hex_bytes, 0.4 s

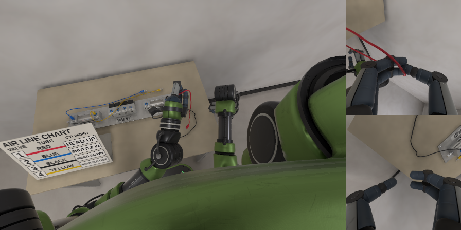R 240 791 356, -15 96 23, -88 -23 41, 25, tips 0 -21 130, 12 21 130, -12 20 130. L 34 483 308, 29 34 90, -20 -89 40, 0, tips 0 1 126, 12 -2 129, -12 -2 129. Base. Head -19 67. Camera 1823, 0 92 40, 100 0 0

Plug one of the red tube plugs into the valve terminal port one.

7FC804804800800800CCC800800800800800800800800800804802806800800800FFF80080080080080080080080080082B800800800800
